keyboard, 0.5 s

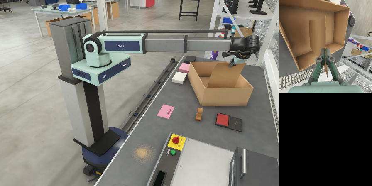R 566 499 1077, -1 78 63, 0 -63 78, 1. Base. Camera 1558, 0 55 84, 100 1 0

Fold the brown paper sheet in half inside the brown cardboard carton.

> a1 f18 w77 x1
